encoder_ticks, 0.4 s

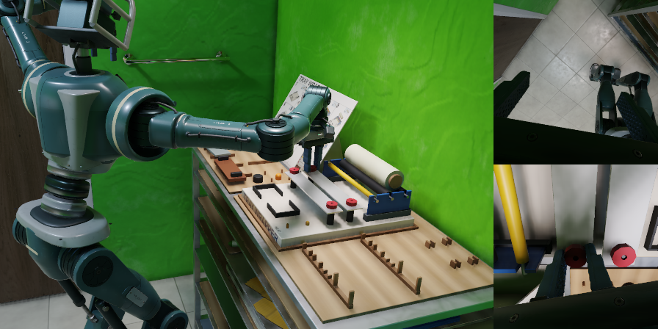R joints 88 65 -81 85 -92 97 126, 486 -424 99, 0 0 -100, -96 29 0, 25. L joints 2 134 10 95 135 -96 10, 357 412 328, 0 0 -100, 0 -100 0, 110. Torso joints 359. Base. Camera -660 -1153 640, 70 60 -37, 66 -75 3
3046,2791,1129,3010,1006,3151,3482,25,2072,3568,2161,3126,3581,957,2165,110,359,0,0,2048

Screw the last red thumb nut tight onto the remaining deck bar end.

3043,2791,1134,3010,1004,3154,3924,35,2072,3568,2161,3126,3581,957,2165,110,359,0,0,2048
